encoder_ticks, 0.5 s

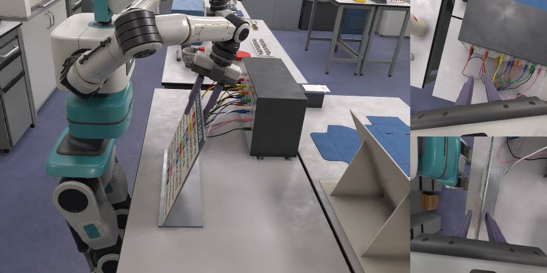R joints 138 40 -128 100 -42 97 135, 357 -228 1110, -34 0 -94, 94 1 -34, 40. L joints 130 51 -108 100 109 -97 71, 461 279 1142, 13 6 -99, 42 -91 0, 30. Torso joints 383. Base. Camera 323 -1235 1593, 6 87 -48, 100 -3 5
3616,2506,596,3189,1569,3147,3582,40,3527,2624,823,3182,3288,942,2860,30,383,0,0,2048

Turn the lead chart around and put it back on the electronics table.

3634,2438,638,3009,1612,3281,3534,40,3527,2624,823,3182,3288,942,2860,30,383,0,0,2048
